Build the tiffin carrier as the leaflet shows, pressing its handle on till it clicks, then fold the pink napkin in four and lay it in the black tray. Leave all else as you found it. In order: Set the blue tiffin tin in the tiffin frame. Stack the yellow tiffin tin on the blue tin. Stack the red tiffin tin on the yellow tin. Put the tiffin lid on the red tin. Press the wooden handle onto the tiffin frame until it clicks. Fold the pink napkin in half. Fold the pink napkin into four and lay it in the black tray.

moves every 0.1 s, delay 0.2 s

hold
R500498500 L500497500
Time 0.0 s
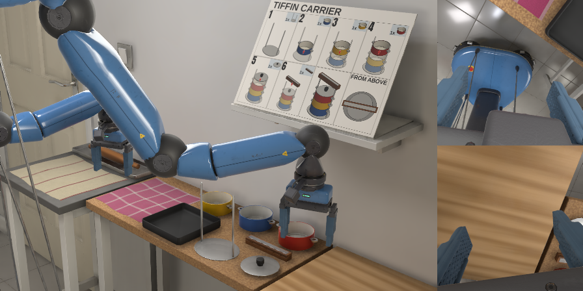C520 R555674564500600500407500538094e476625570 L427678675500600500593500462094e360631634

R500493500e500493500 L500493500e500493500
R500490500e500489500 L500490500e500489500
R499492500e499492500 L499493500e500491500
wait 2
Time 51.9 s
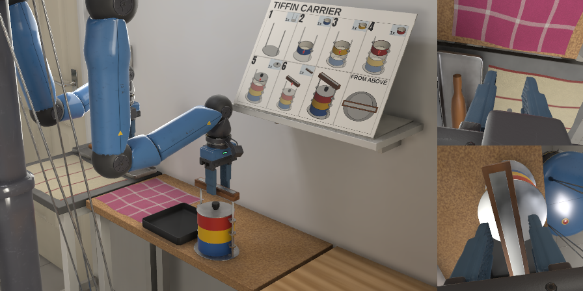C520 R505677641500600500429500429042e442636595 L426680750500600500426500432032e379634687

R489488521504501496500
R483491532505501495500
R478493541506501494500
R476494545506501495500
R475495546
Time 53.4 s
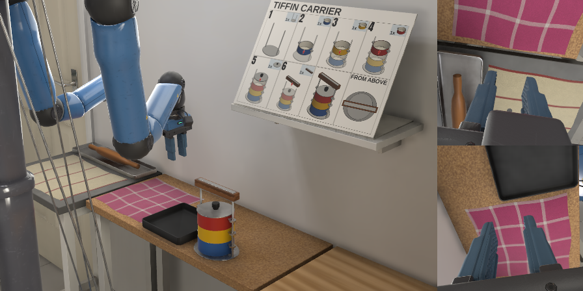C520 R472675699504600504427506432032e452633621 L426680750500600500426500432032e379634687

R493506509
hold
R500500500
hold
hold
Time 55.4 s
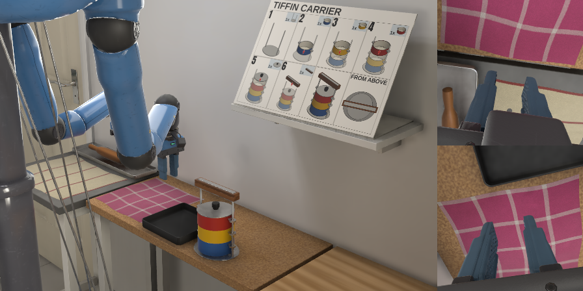C520 R465695708500600500427500432032e452645630 L426694750500600500426500432032e379648687

R495537504 L503538493
R494543503 L503544493500499500500
R495542503 L502544494
R497534502 L501535496
R498524500 L501524498
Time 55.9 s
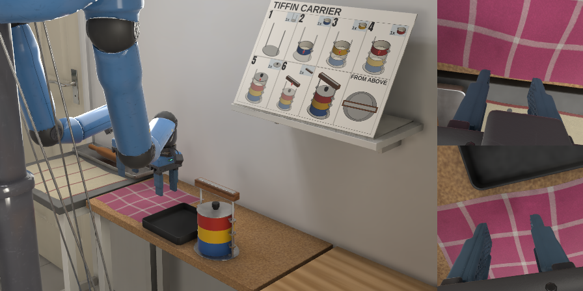C520 R463712709500600500427500432046e451644631 L427711747500600500427499432046e378649685

R499515500501499500500 L501515499
R500509500 L500509499
R500505500
hold
hold
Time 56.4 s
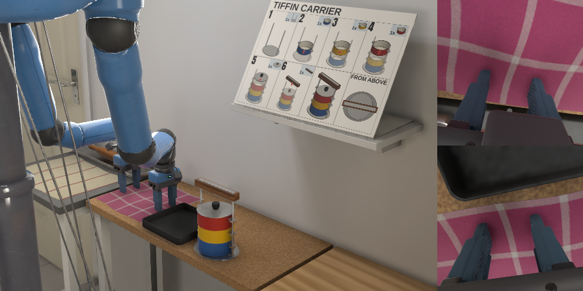C520 R462723710500600500427500432046e451643634 L428723746500600500427500432046e379648685

R500505500500500500490 L499506499499500500490
R500505500500500500490 L499506499500500500490
R500505500500500500490 L499506499500500500490
L500506500499500500490
L500506501499500500490
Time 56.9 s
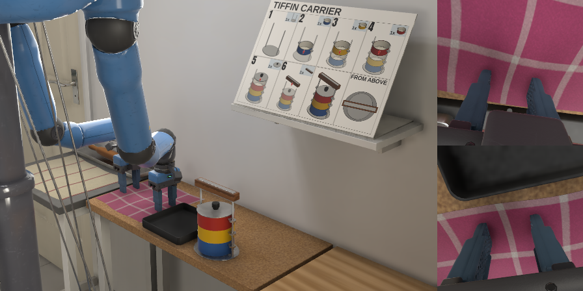C520 R462723710500600500427500432046e451643634 L428723746500600500427500432037e379648685

R501505500500500500490 L500506500500500500490
R501505500500500500490 L499506500500500500490
R501505500500500500490 L499506500499500500490
L500506500499500500491
R501505500500500500490 L500506501500500500491
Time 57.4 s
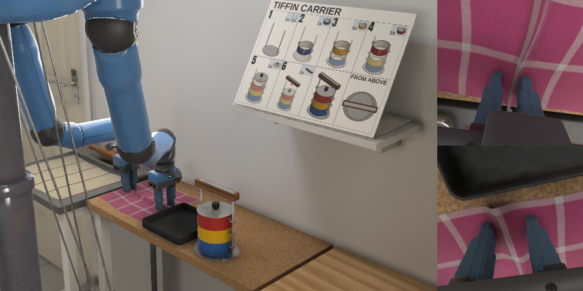C520 R462723710500600500427500431037e451643634 L428723746500600500427500432018e379648685

R501505500500500500490 L500506500500500500495
R501505500500500500490
hold
R501505500500500500491
R501505500500500500491
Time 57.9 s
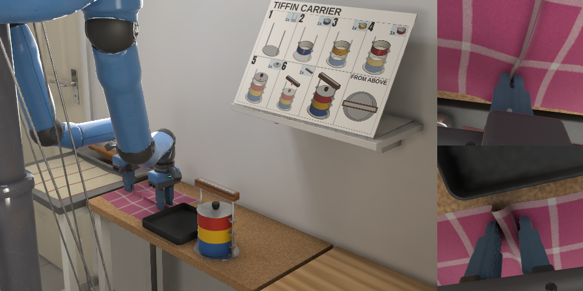C520 R461723710500600500427500431018e451643634 L427723746500600500427500432003e379649685

R501505500500500500491
hold
R501505500500501500495
R501505500500501500495
hold
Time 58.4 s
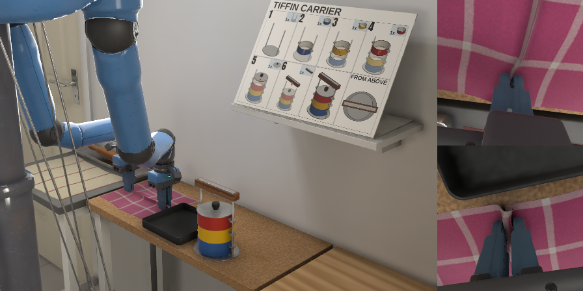C520 R461723710500600500427500432009e451643634 L427723746500600500427500432003e379649685

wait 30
R502502500 L501502502
R501496500 L501497502
R500484499 L500484500
R497470496 L496469497
R494460492500499500500 L492460493500499500500
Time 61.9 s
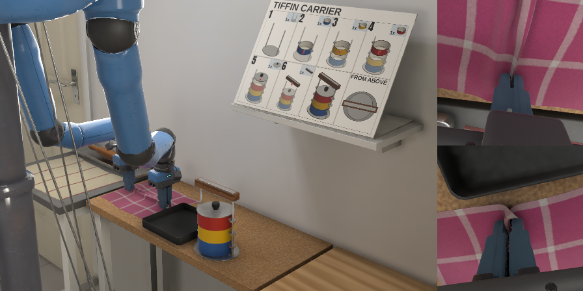C520 R462722710500600500427500432007e451644633 L428722746500600500427500432002e378649685

R490456489 L489456489
R486458485 L484458485
R482464480499499500500 L479463481
R477471475 L475470475500499500500
R472477471 L471477471
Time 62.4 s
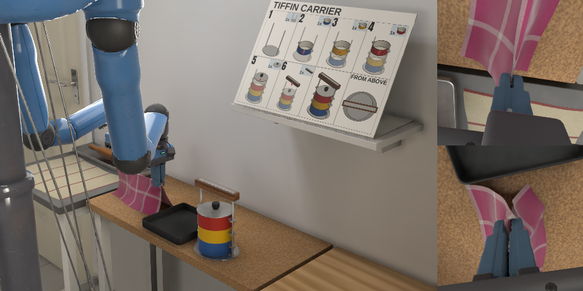C520 R456700704500600501427501431007e449646625 L422700740500600500427500431002e373650679

R471483469499499500500 L468483469499499501500
R472489469 L469488469
R477493474 L475493475
R484496483499500501490 L483496484
R492499491 L491499492500499501500
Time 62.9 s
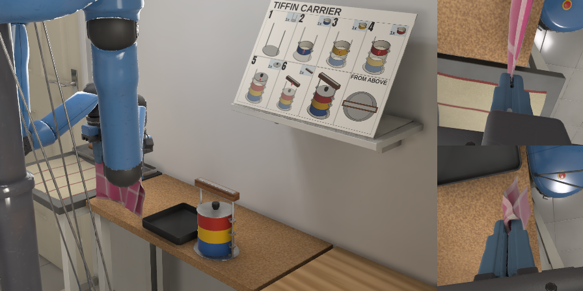C520 R443690690501600501429501430006e446649612 L408690726501600500428500430002e362650663

L496500497
hold
hold
hold
hold
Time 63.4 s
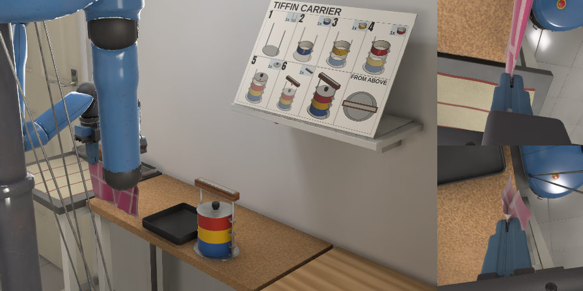C520 R438689686499600500429500430002e445650608 L403689721500600500429500430002e358649658

hold
hold
hold
R502505501498500501500 L501505502499500502500
R504511503496500503500 L503511504497500504500
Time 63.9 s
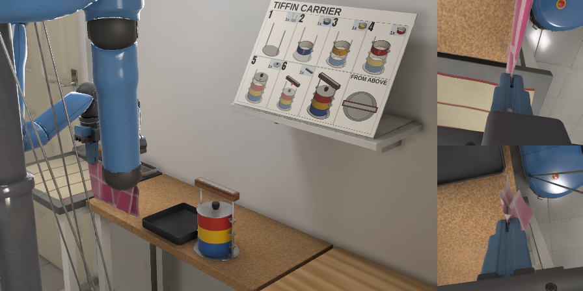C520 R438689685499600500429500430002e445650608 L403689721500600500429500430002e358649658

R509519507495500505500 L507519509494500506500
R513526512493500506500 L512525513492500508500
R517528516493500507500 L516527517492500509500
R519527517493500507500 L517527518492500509500
R519527517493500506500 L517527518492500508500
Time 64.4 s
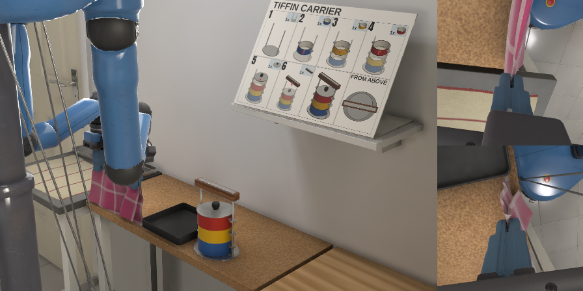C520 R441696689492599493429489430002e446649614 L406697724492599491429488430002e364650666

R519526517494500506500 L518526519493500508500
R519525517495500506500 L519525519493500508500
R519525518495500505500 L519524519494500507500
R519523518495500504500 L518522519494500506500
R519520517496500504500 L517519518495500505500
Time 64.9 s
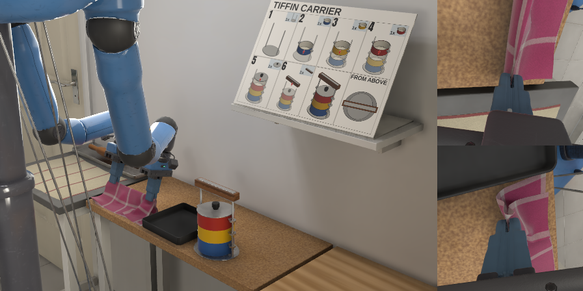C520 R451711698480596480432472433002e451644632 L416712734476594476433466434002e380648687

R515514513497500503500 L513513514497500504500
R510508508498500501518 L508508509498500503518
R505504503 L504503504
L501500501
hold
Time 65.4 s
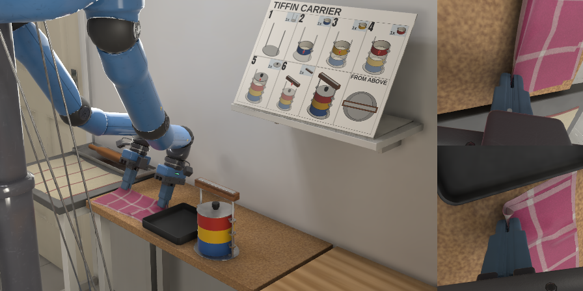C520 R459721707473592473434462435002e459632652 L424721742468589467437454438002e395639704

hold
hold
hold
hold
hold
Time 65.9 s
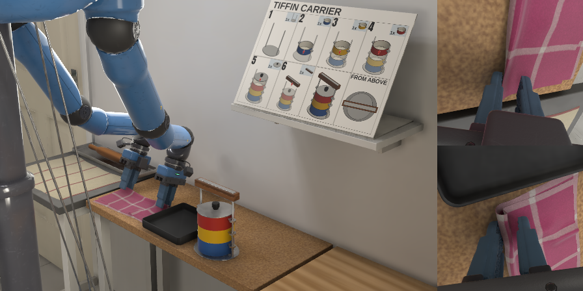C520 R460721707474593473434463435020e459631653 L424721743468589468437454437020e396638705

hold
R503494503502499499536 L502494501501500499536
R505487506503497498500 L503488502503498498500
R506480509506493497500 L501481497507493497500
R506475512509488497500 L498475491511487497500
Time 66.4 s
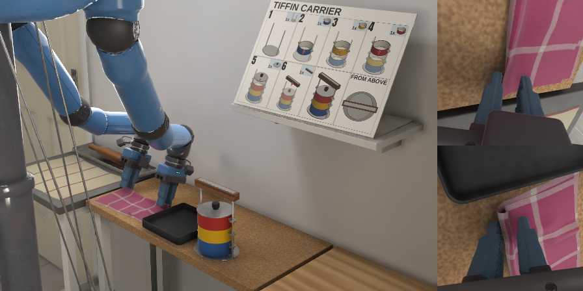C520 R461719708475594475434465434020e459632651 L425719743469590469437456437020e395639704

R505475513511482496500 L492475483514482496500
R503477514512477496500 L488477477515477495500
R501480514511474496500 L486480473514474495500
R498482514510472496500 L486482471513473494500
R494486514509471496500 L489486471511471494500
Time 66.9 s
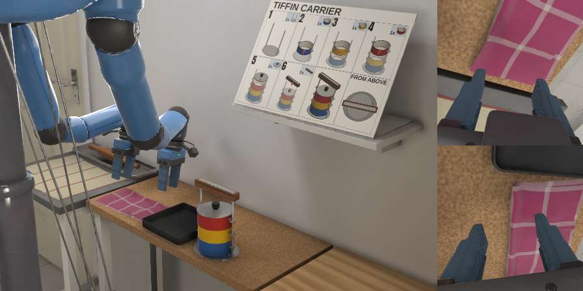C520 R463707715487598488458483411056e456637645 L422707735484597484459479411056e381648687

R491489513507470497500 L493489471509470495500
R488491512505470498500 L497492472507469495500
R485493512504470498500 L500494473506469495500
R482495511503470498500 L503495474505469495500
R480496511502470499500 L505496474504469495500
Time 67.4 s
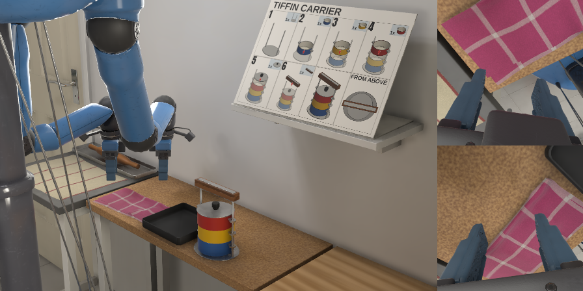C520 R459700722497600497514498401056e452638644 L418700719499600499514499401056e362650666

R480497510501471499500 L506497476502471495500
R480498509501473499500 L506499478501473495500
R484499506501479500500 L505500483501479496500
R490499504500486500500 L504500490500487497500
R495500502500493500500 L503499495499493498500
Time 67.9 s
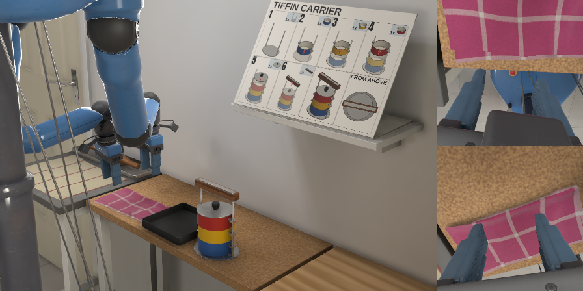C520 R448698728500600500563500423056e447636648 L421698706506600507563502423056e351649660

hold
R500500500
hold
hold
R499503499 L501504500501499500500
R498509498500499500500 L503509501502499499500
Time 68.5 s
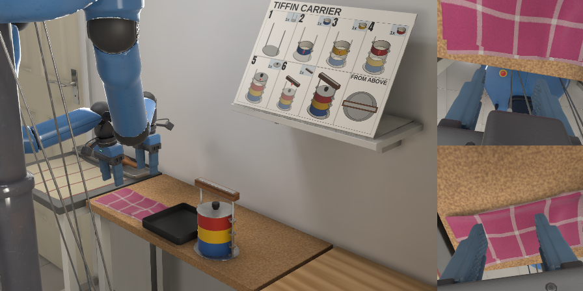C520 R446698728500600500570500429056e446635649 L422698704508599507570500429056e349648660

R497520496500498501500 L505519501503498498500
R495530495500497501500 L507530502504496496500
R495537495500497500500 L507536503504496496500
R496538496501497500500 L506538502503497497500
R497531498 L504532502502498498500
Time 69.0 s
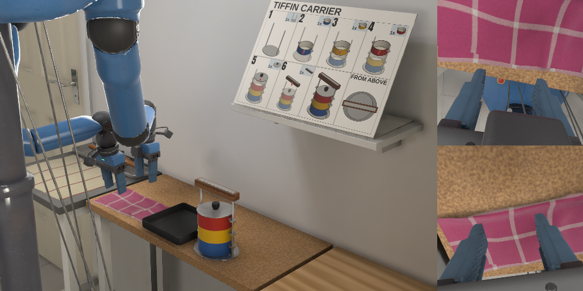C520 R445707727499600500572500431056e446635648 L424707705510599512573500432056e347648660

R498523499 L502522501502499498500
R500514499 L501514500
R500509499 L500509499
R500505500 L500504500
R500502500 L500504500
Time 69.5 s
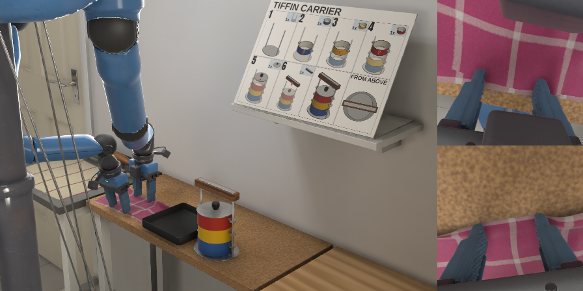C520 R443722726499600500574500433056e445633652 L426722706513598516575501434056e348648661

hold
hold
R500502500500500500490 L500504500499500501490
R500502500500500500490 L500504500500500501490
R500502500500500501490 L500504500500500500490
